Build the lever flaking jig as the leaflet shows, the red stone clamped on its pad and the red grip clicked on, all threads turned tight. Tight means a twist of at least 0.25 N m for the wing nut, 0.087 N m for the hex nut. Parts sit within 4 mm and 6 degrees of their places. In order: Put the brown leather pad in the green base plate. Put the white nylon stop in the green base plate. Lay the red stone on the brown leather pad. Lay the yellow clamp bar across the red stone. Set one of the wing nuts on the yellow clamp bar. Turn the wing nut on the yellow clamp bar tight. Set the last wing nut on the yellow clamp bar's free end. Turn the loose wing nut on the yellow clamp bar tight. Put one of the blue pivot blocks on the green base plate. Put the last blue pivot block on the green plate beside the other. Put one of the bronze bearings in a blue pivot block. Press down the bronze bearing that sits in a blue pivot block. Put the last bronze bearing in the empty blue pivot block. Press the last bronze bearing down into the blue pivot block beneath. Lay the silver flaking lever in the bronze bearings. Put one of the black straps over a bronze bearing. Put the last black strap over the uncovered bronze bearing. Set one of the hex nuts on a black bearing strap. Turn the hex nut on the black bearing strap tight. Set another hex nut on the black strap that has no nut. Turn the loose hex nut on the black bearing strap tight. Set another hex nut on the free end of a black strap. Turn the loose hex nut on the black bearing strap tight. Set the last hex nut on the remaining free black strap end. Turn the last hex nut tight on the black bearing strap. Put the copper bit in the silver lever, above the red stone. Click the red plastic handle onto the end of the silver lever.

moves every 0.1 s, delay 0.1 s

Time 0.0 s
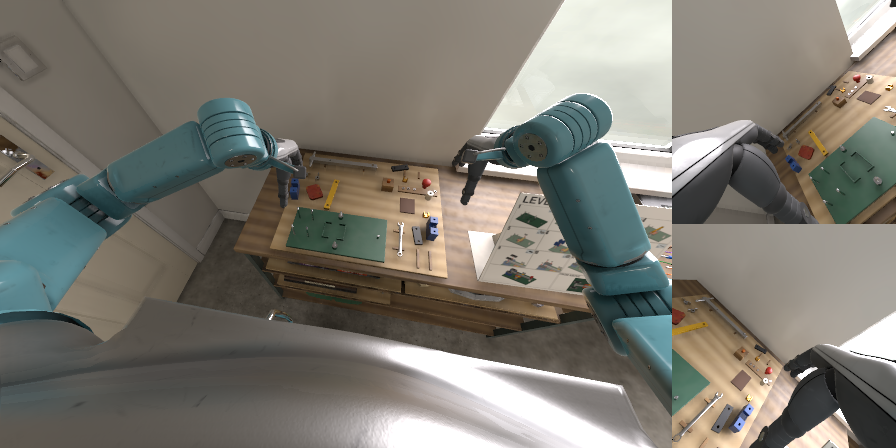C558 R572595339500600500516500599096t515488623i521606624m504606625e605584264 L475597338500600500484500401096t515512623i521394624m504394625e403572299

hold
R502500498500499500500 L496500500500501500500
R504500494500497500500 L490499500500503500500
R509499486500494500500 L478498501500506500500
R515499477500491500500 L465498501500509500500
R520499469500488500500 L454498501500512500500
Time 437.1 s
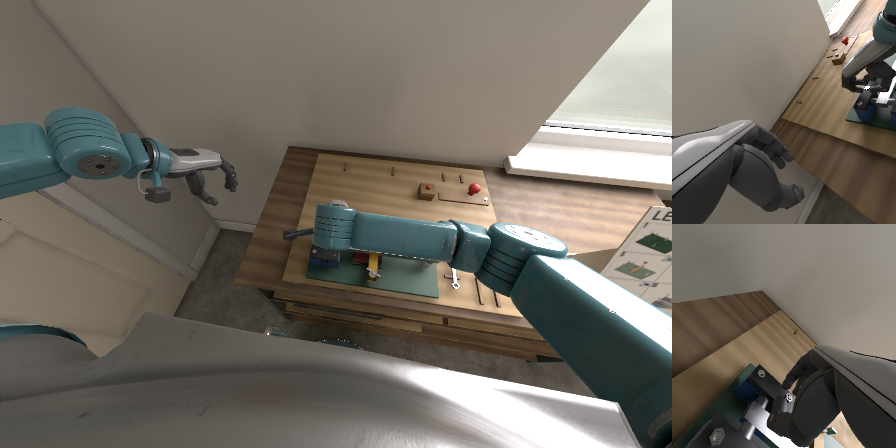C558 R501629324499600501515499599005t518532607i518562608m507543574e570581284 L436599332500600500451500413033t515477624i523430626m507429626e369539264

R522501504
R509500511
R490500513
R477500507
R480499496
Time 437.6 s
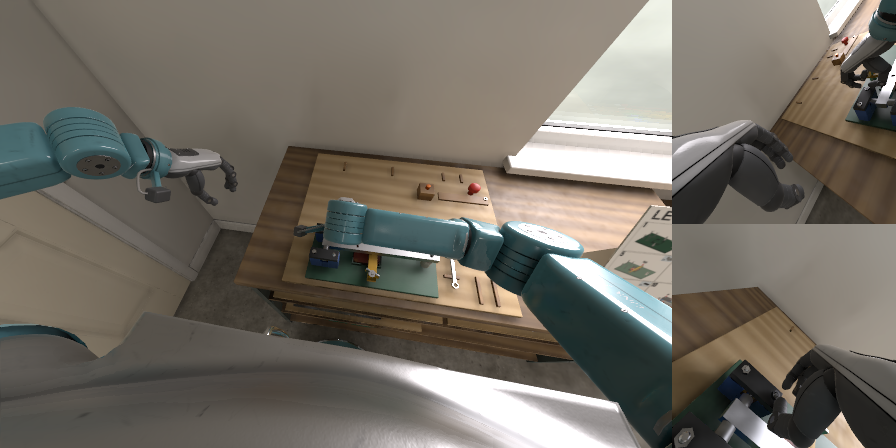C557 R504630327501600500515500599006t515531607i518561608m507543574e573580284 L436599332500600500451500413033t515477624i523430626m507429626e369539264

R491499489
R509501488
R521501493
R521501503e518496499
R509500511
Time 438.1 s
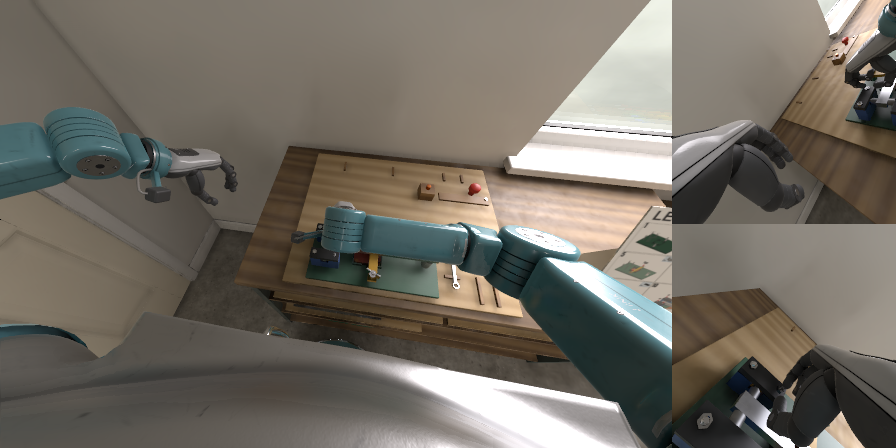C558 R506630324500600500515500599005t518533607i518562608m507543574e573581283 L436599332500600500451500413033t515477624i523430626m507429626e369539264

R491500513
R478500507
R480499496
R490500489
R509501488
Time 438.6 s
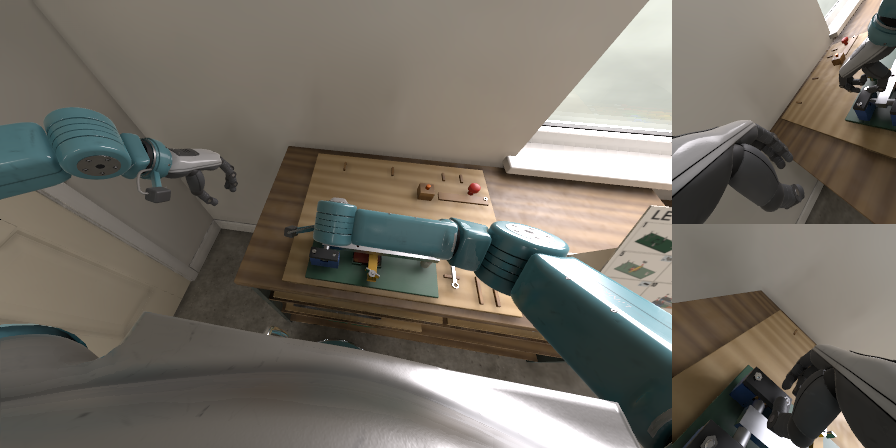C558 R500630325500600500515500599005t518532607i518561608m507543574e569581284 L436599332500600500451500413033t515477624i523430626m507429626e370539264

R522500493e522499497
R522501504e518495500
R509501511
R490500513
R477500507
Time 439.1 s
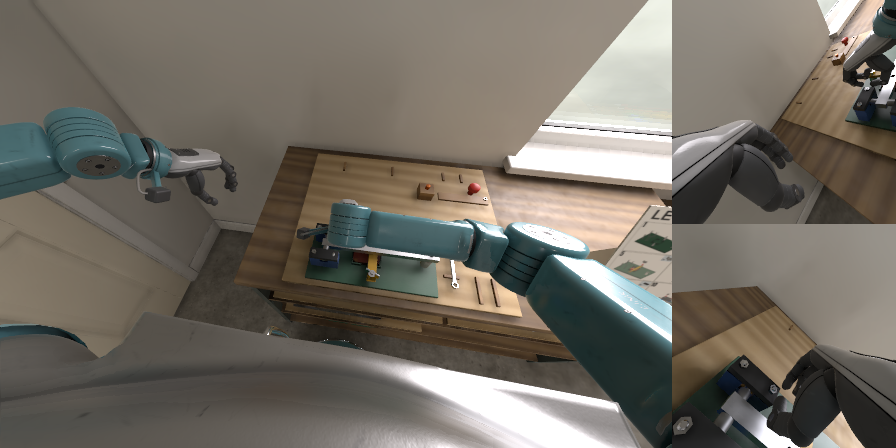C558 R505630327500600500515500599006t516532607i518561608m507543574e572580284 L436599332500600500451500413033t515477624i523430626m507429626e369539264

R480499496
R490499489
R509500488
R522500493
R522501503e518496499
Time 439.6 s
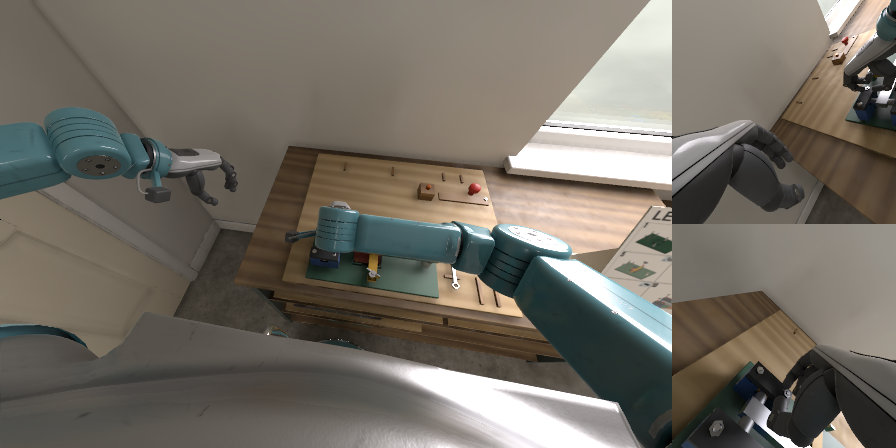C558 R504630324500600500515500599005t518533607i518563608m507543574e573581283 L437599332500600500451500413033t515477624i523430626m507429626e370539264

R509501511
R490500513
R477500507
R480499496
R491500489
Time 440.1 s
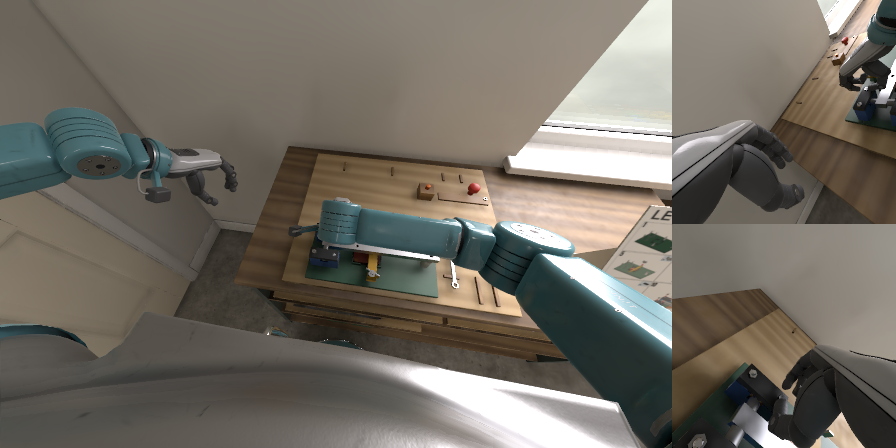C557 R501630328500600500515500599006t516531607i518561608m507543574e570580285 L436599332500600500451500413033t515477624i523430626m507429626e369539264

R509501488
R522500492e522499497
R521501499
R510500503
R501500505
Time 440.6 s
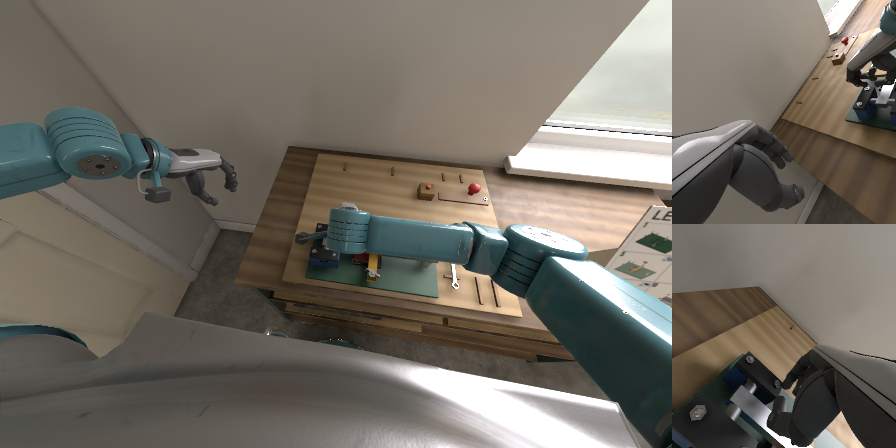C557 R506630324500600500515500599005t518533607i518562608m507543574e574581284 L436599332500600500451500413033t515477624i523430626m507429626e369539264

R499500503
hold
hold
hold
hold
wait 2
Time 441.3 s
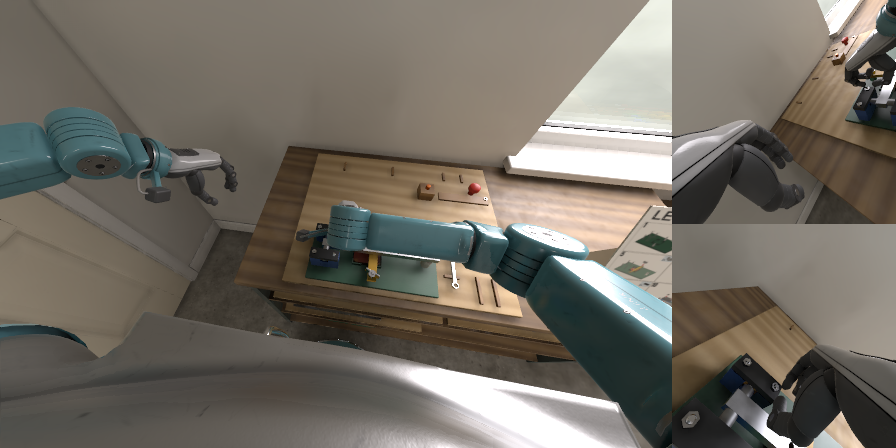C558 R506630325500600500515500599005t518533607i518561608m507543574e574580284 L436599332500600500451500413033t515477624i523430626m507429626e369539264

R501499505
R500499509
R489499509
R478500504
R479499496
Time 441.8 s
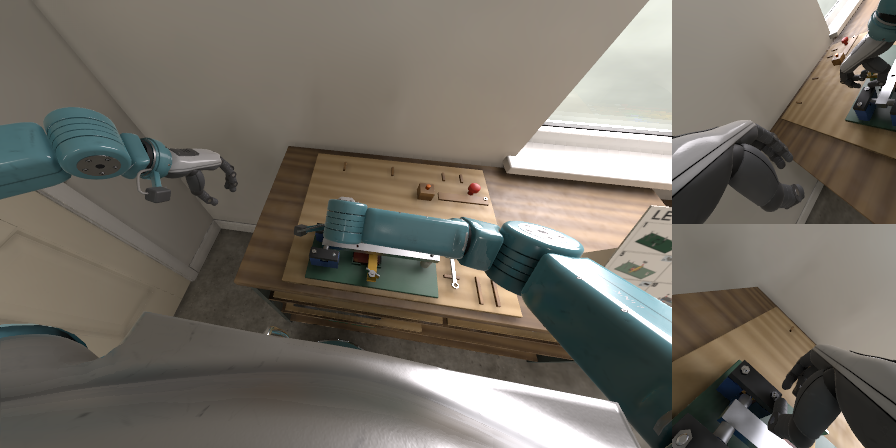C557 R503630328500600500515500599007t514531608i518561608m507543574e570580285 L436599332500600501451500413033t515477624i523430626m507429626e369539265

R489499490
R510501489
R523500493e522498497
R520501503
R507500511
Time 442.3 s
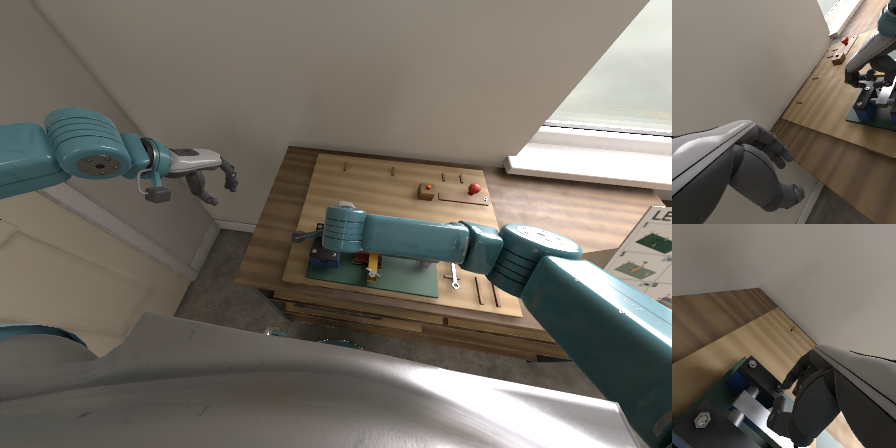C557 R506630325500600500515500599005t518533607i518561608m507543574e574580284 L436599332500600500451500413033t515477624i523430626m507429626e369539264

R490500512
R478500507
R480499496
R490499490t504502499
R509500489
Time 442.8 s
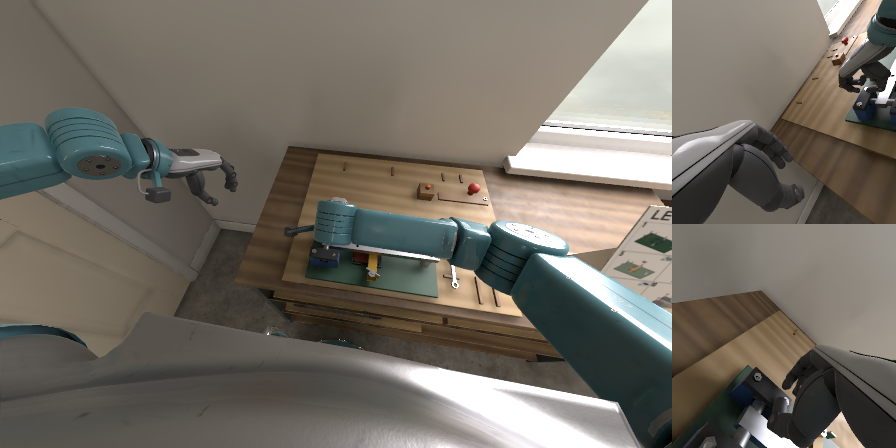C558 R500630326500600500515500599005t517532607i518561608m507543574e569580285 L436599332500600500451500413033t515477624i523430626m507429626e370539264

R522500493e522499497
R519501503
R507501512499500500500i500501501
R490500513
R478500506
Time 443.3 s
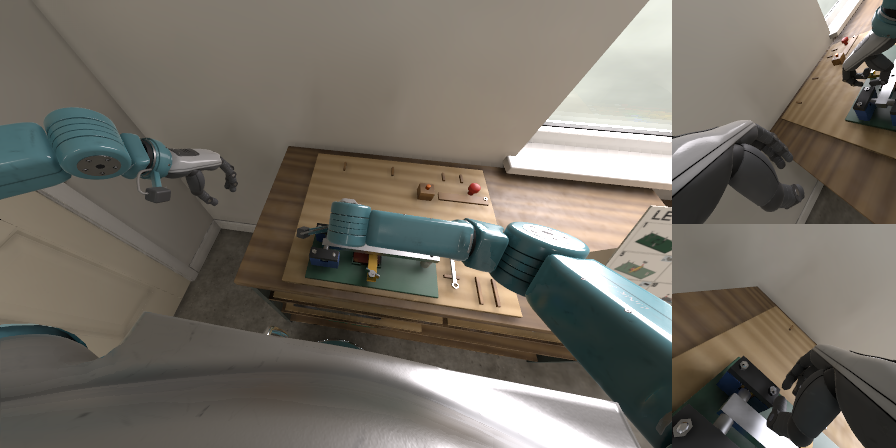C558 R505630328500600499515501599006t516532607i518562608m507543574e573580284 L436599332500600500451500413033t515477624i523430626m507429626e369539264

R479499496
R487499490t506501499
R508501489
R522500493e522499497
R521500503i500499499e518496500
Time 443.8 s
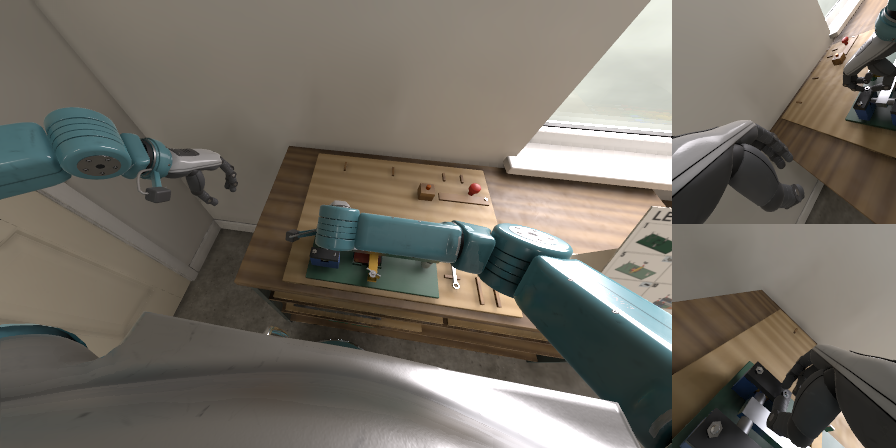C558 R504629324500600500515500599006t518532606i518563609m507543574e573581284 L436599332500600500451500413033t515477624i523430626m507429626e369539264

R508500512e505495502
R490500513
R478500506
R479500496t502501500
R487499490
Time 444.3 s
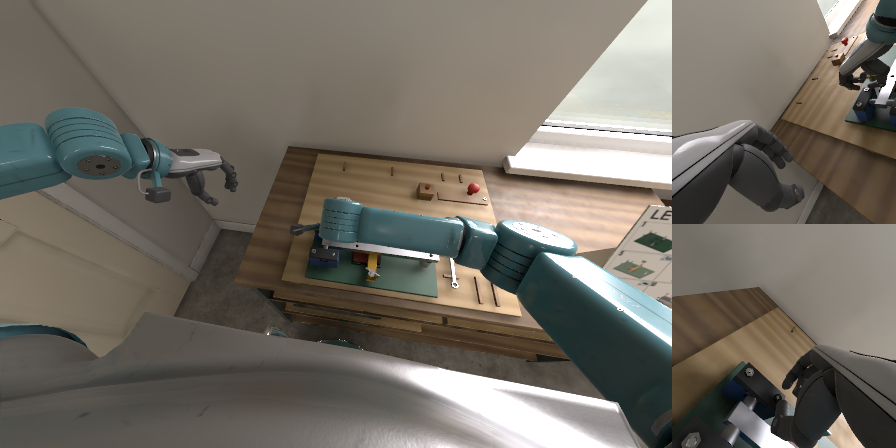C557 R501629327500600500515500599006t517532607i518562608m507543574e568580285 L436599332500600500451500413033t515477624i523430626m507429626e369539265

R508501489
R522500493
R520500503
R507501512e505494503
R490500513
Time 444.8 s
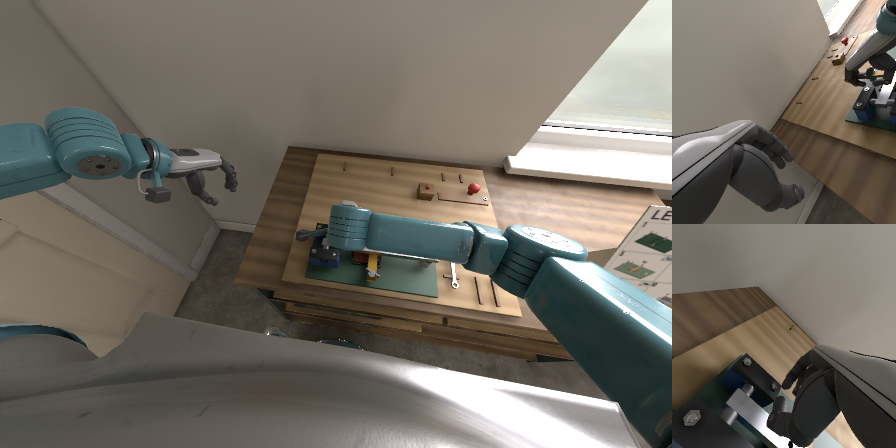C558 R506630326500600500515500599005t518532607i518561607m507543574e574580284 L436599332500600500451500413033t515477624i523430626m507429626e369539264

R478500507
R479499496
R486500489
R507501489t503501499
R522500493
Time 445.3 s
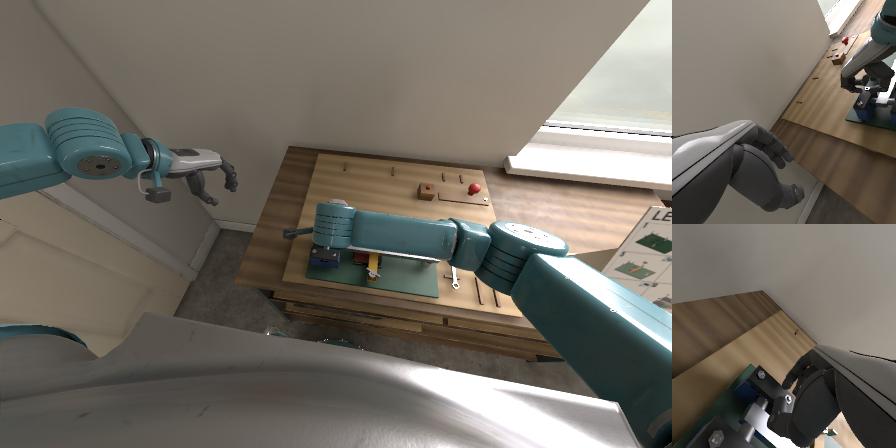C558 R502630325500600500515500599005t518532607i518561607m507543574e570581284 L437599332500600500451500413033t515477624i523430626m507429626e370539264

R520500503
R507501512
R490500513e489495506
R478499507e479496507
R479499496
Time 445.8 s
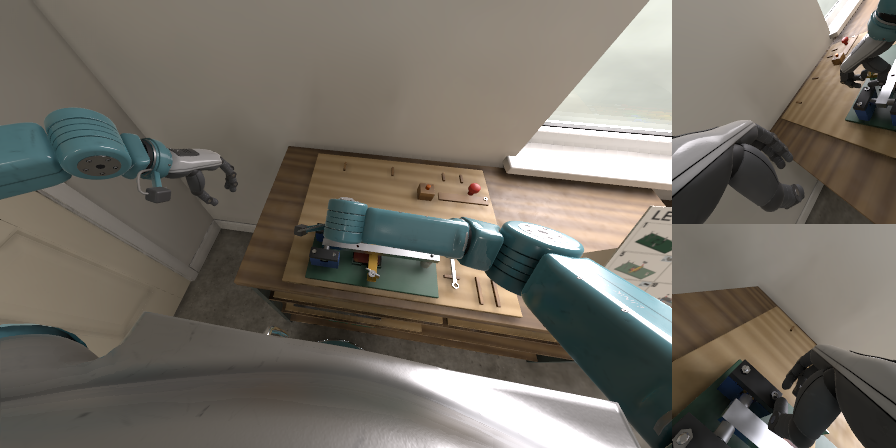C557 R504630328501600499516501599006t511532607i518561607m507543574e570579285 L436599332500600500451500413033t515477624i523430626m507429626e369539265

R486500489
R507501489
R522499493
R520500504
R507501512
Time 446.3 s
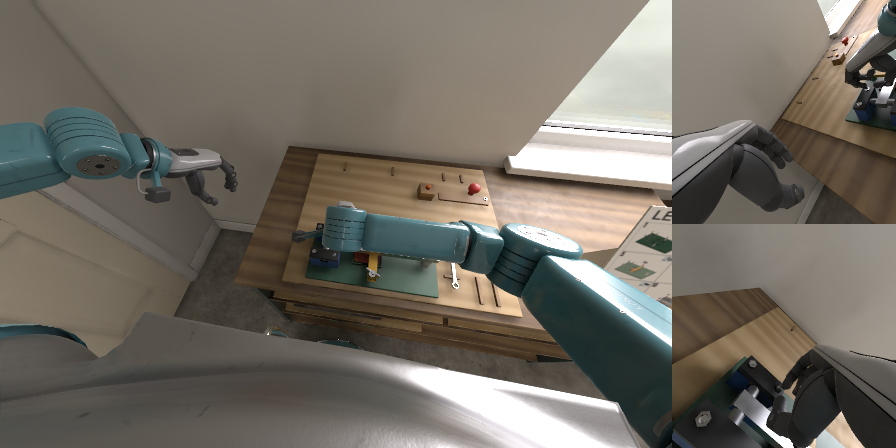C557 R506629324500600500515500599005t518532606i518561607m507543574e572581284 L436599332500600501451500413033t515477624i523430626m507429626e369539264

R490500513
R478499506e478497506
R479499496e482499504
R486499489
R507501489
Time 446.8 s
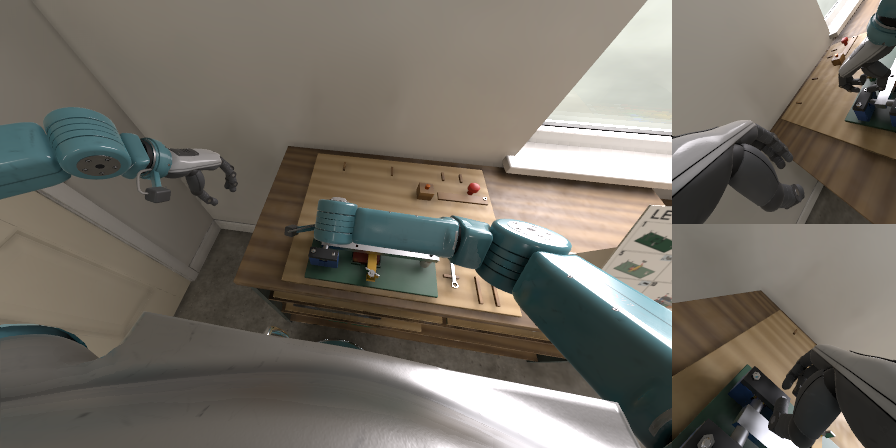C558 R500629326500600500515500599005t518532606i518561607m507543574e569580285 L436599332500600500451500413033t515477624i523430626m507429626e370539264

R522500493
R520500504
R507501512
R490500513
R478500506
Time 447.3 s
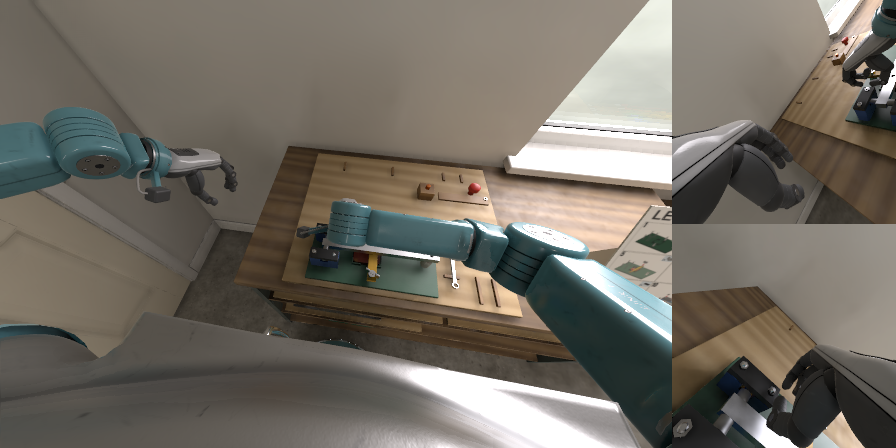C558 R505630327501600499515501599005t516532606i518561607m507543574e573580284 L436599332500600500451500413033t515477624i523430626m507429626e369539264

R479499496e482499503
R485499489e492500501
R503500489t507500500
R521500492t501500500
R520500499
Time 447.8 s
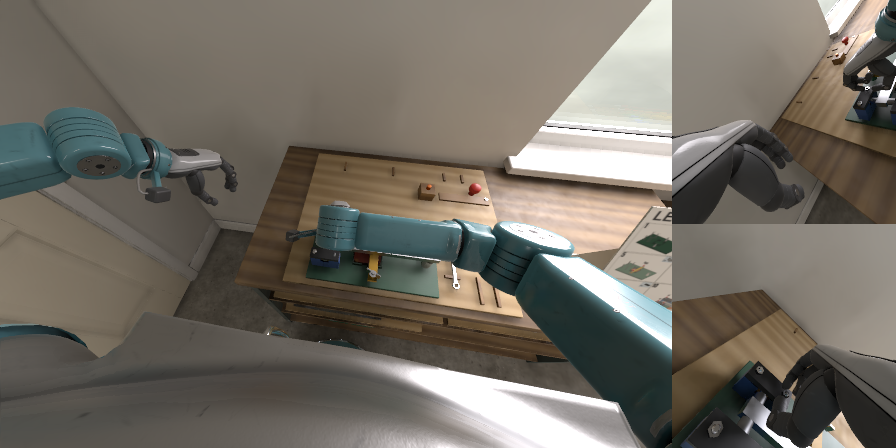C558 R504629324500600500515500599005t519532606i518561607m507543574e573580284 L436599332500600500451500413033t515477624i523430626m507429626e369539264

R508500505
R500500505
R499500502
hold
hold
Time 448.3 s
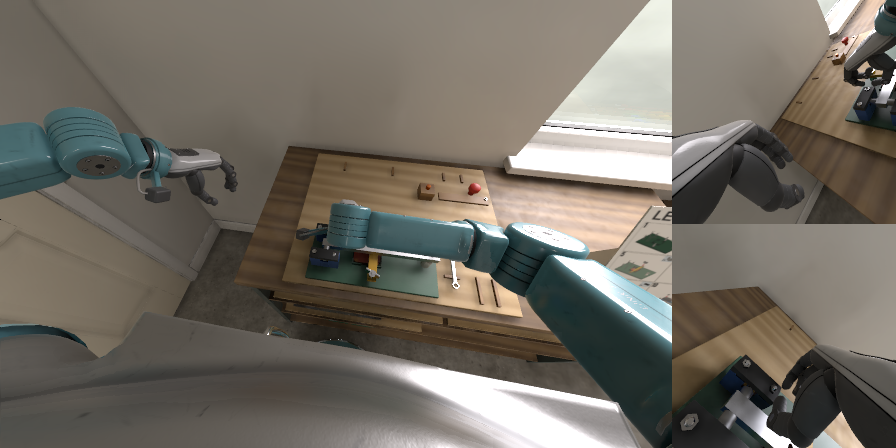C558 R506629325500600500515500599005t518532606i518561607m507543574e574580284 L436599332500600500451500413033t515477624i523430626m507429626e369539264

hold
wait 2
R500500500500498500500
R500500500500496500500
R499500500500491500500
R498500501500487500500
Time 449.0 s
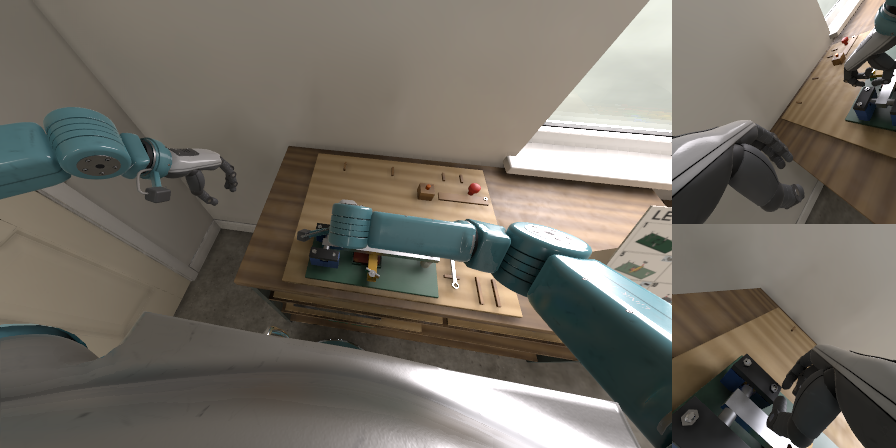C558 R506629325500600500509500600005t518532606i518561607m507543574e576580284 L436599332500600500451500413033t515477624i523430626m507429626e369539264

R498501501500485500500
R499501501500483500500e513491502
R498500501500482500500
R498500501500482500500
R498500500500482501500
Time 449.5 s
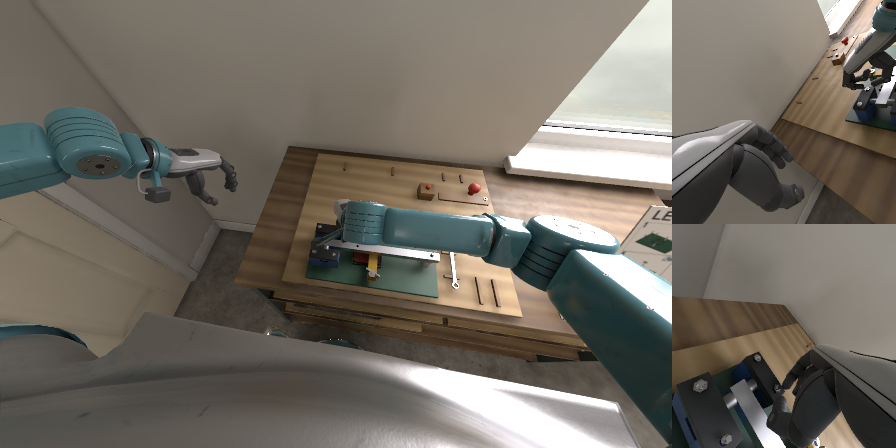C558 R505630326501600500478500598005t518532606i518561607m507543574e582576284 L436599332500600500451500413033t515477624i523430626m507429626e369539264

R499500501500482501500
R498501501500482500500
R498501501500482500500
R498500501500482500500e508488503
R498500501500482500500
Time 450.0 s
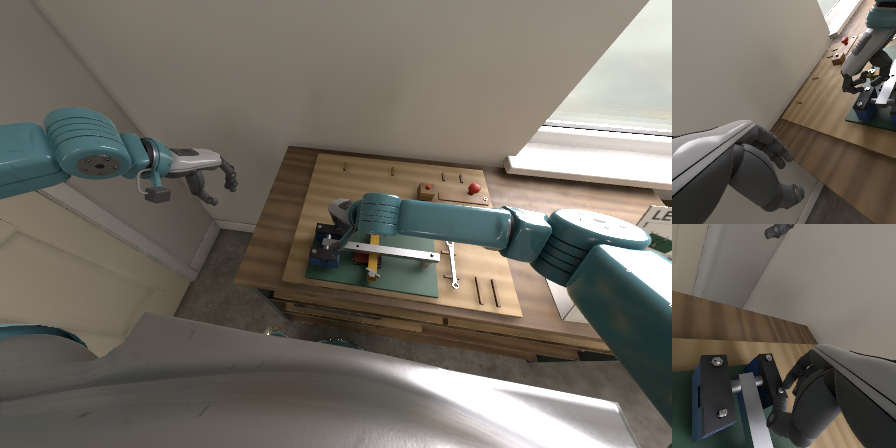C558 R504630326500600500447500585005t518532606i518561607m507543574e587571285 L436599332500600500451500413033t515477624i523430626m507429626e369539264

R498501501500482500500
R498501500499482500500
R498500500500484501500
R499500501500486501500
R499500501500490500500
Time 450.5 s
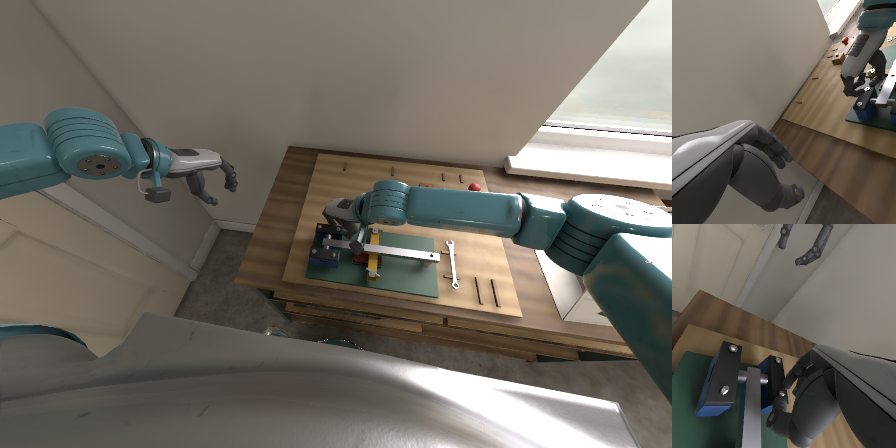C558 R503630326500600500424500565005t518532606i518561607m507543574e589566287 L436599332500600500451500413033t515477624i523430626m507429626e369539264

R499500501500494500500
R499500500500497500500
hold
hold
Rt500503500i500498500
Rt499505500i500496500
